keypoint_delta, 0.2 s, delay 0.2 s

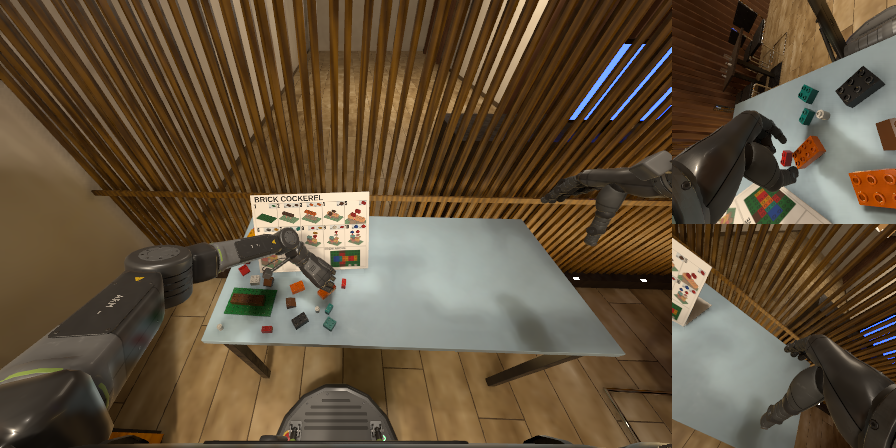R 468 315 323, 0 100 0, 0 0 100, 96, tips 15 -12 123, 21 106 124, 4 106 125, -13 107 122, -28 104 102. L -38 696 390, 29 92 28, -69 0 73, 25, tips 15 -19 124, 16 -74 125, 7 -43 74, -10 -40 66, -21 -39 59. Base. Head 0 46. Camera 759, 0 72 69, 100 0 0

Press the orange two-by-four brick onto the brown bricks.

R500500500 L500506500498499503504499497t500500500i500500500m500500500r500500500l500500499 B500500500 E500500
